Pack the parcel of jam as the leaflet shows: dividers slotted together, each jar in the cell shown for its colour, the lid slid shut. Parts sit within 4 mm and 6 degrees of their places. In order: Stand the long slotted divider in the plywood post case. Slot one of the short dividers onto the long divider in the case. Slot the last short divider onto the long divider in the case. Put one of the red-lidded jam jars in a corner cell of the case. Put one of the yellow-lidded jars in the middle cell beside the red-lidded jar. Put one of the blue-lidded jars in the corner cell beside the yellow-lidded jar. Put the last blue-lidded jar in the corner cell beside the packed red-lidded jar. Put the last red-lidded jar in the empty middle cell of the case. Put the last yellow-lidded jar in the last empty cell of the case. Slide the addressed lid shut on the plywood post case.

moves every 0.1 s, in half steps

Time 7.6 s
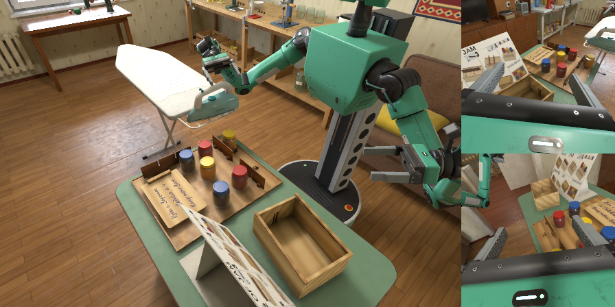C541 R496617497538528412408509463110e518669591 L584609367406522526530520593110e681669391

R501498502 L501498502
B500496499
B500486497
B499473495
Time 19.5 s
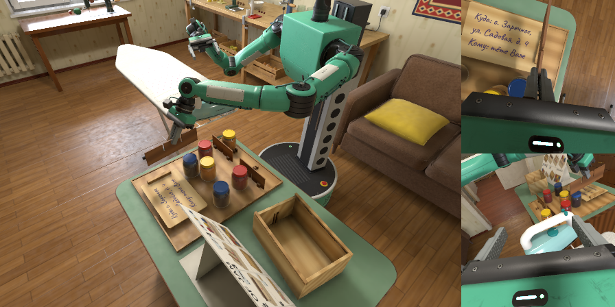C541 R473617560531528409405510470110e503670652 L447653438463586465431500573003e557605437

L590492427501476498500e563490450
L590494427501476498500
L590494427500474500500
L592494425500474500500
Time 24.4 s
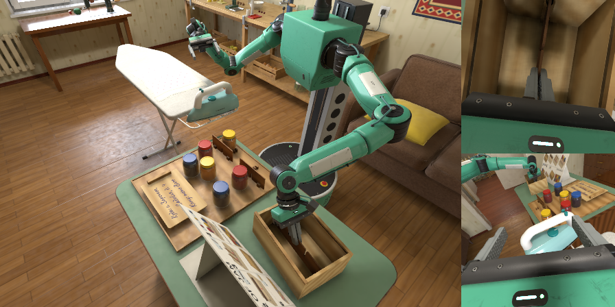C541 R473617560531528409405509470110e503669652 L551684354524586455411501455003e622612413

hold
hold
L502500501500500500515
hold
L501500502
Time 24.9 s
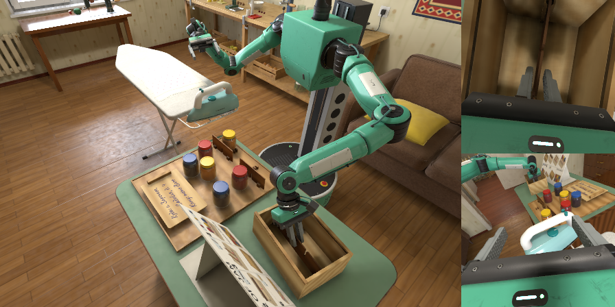C541 R473617560531528409405510470110e503669652 L551685354524586455411501455018e621612413

hold
hold
hold
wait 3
L499496504
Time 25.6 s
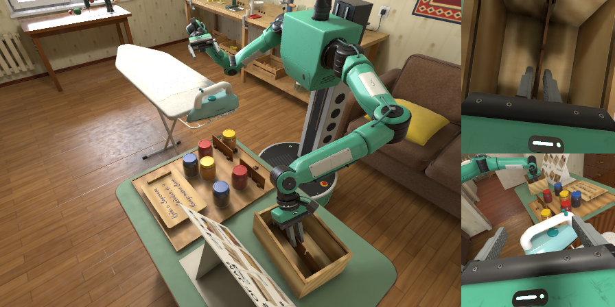C541 R473617560531528409405509470110e503669652 L551685354524586455411501455018e622612413

hold
hold
L501496502
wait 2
L501480502
L501462502
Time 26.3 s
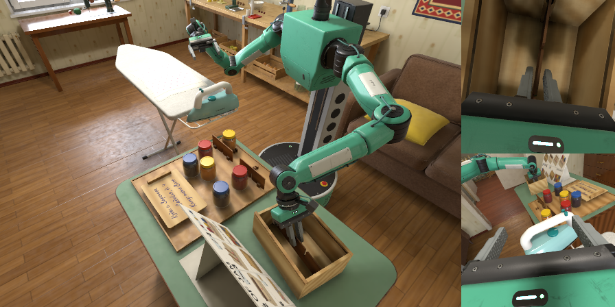C541 R473617560531528409405510470110e503669652 L551684355524586455411501455018e622612413

L501434504
L499414510498498499500
L494414530496498499500
L486422552495496497503
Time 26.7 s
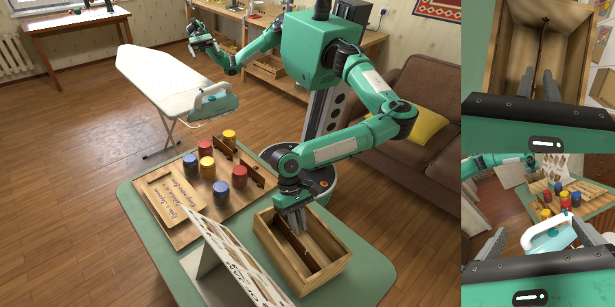C541 R473617560531528409405509470110e503669652 L550668357524586454411501454018e625608413

L480444573493494496500
L476466591489494493505
Re497500497 L473482601489494493500e467494500
L470488606491492495500e459494499
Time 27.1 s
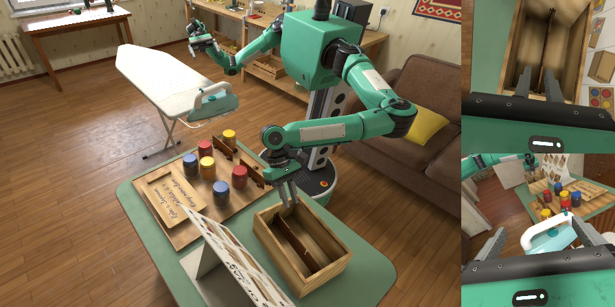C541 R473617560531528409405509470110e503669652 L546660373529582450413501451023e622606413

L472492606495492497500e456498501
L471498608499492498504
L472506606504492501500
L472514606509492506500
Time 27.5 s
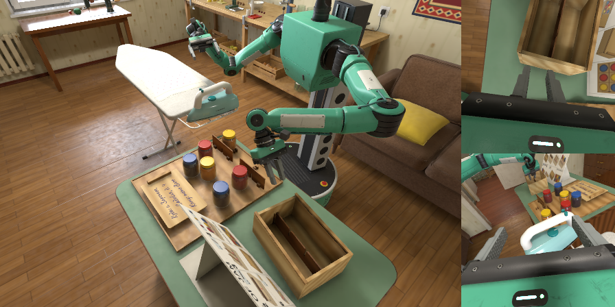C541 R473617560531528409405510470110e503669652 L539659398533580449416500446027e613607413

L470520606514492510500
L469526610519492513503
L470530606523494514500e470510504
L472532598524494517500
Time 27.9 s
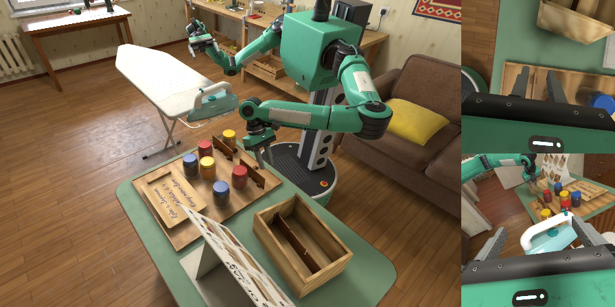C541 R473617560531528409405509470110e503670652 L532664420527588461419499442030e606609414

L479524573521494514500
L485516548516496510500
L493508525
hold
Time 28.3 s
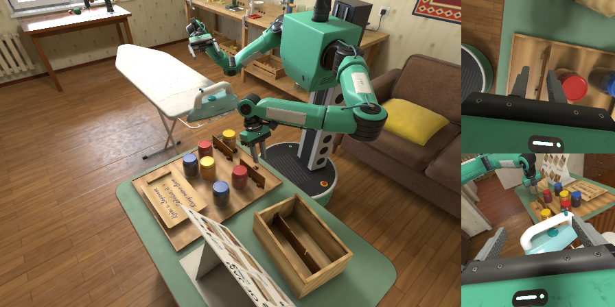C541 R473617560531528409405509470110e502670652 L528668431521594472420500439030e604611414

hold
hold
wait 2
L502500499
hold
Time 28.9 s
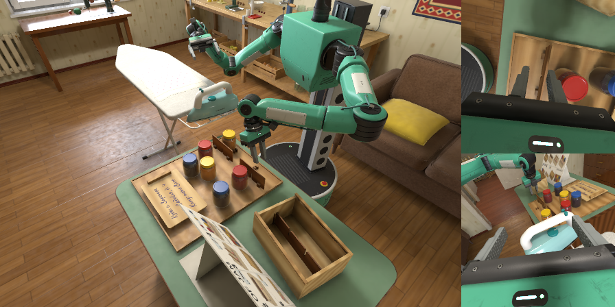C541 R473617560531528409405509470110e503670652 L528669431521594472421500439030e604612414

hold
hold
L495510497
L490522491500502500496
L487534488
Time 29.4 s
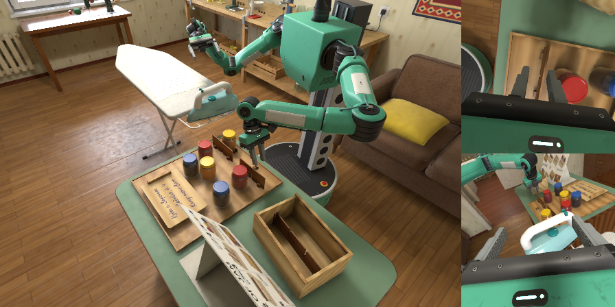C541 R473617560531528409405509470110e503670652 L527671430521594472420500440030e603612415

L485542486
L490542489
L498536493
L503530497
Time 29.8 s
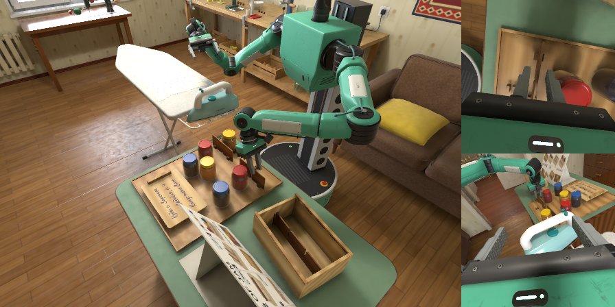C541 R473617560531528409405510470110e502670652 L525681428521594472420500440026e601616415

L503524497
L502514499
hold
hold
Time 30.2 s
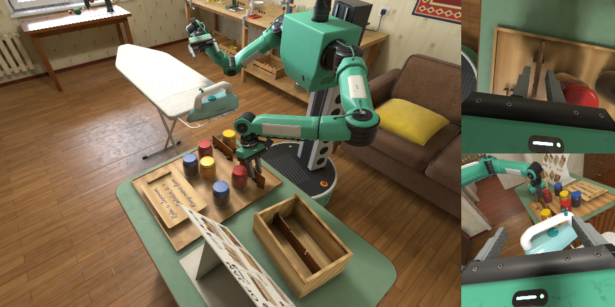C541 R473617560531528409405509470110e503670652 L525684427521594472420500440026e602617415

L501496502500500500474
hold
L502498501
hold
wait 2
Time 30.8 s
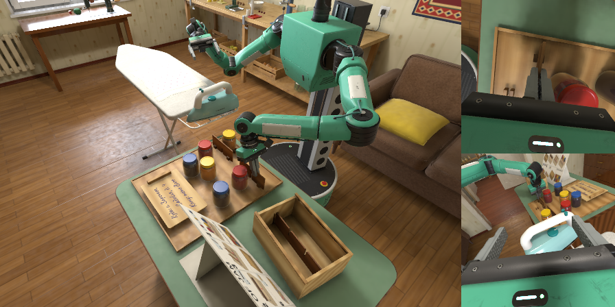C541 R473617560531528409405509470110e503670652 L525684427521594472420500440003e602617415

L502484501
L502464501
L503438497500504500500
L506422487499508502500e509468496
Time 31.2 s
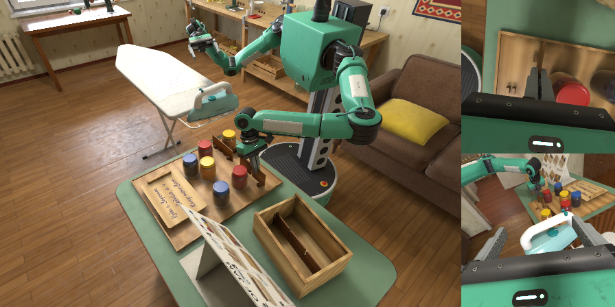C541 R473617560531528409405510470110e502670652 L525677426521594472419500441003e603615415

L512426464500518500500
L519438443500528500500
L523458430500532500500
L522466425500534500500
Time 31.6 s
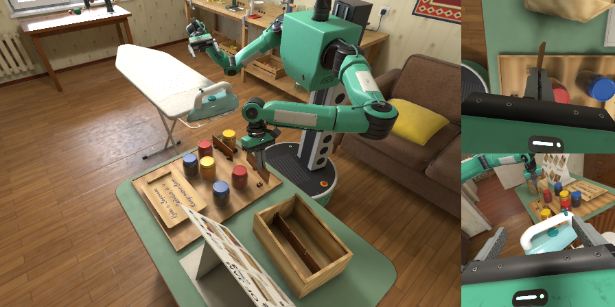C541 R473617560531528409405509470110e503669652 L529664415515594469410501457003e612609413

L522472425498536499500
L524472426498536501500
L524472426498536501500
L523472428500536500500
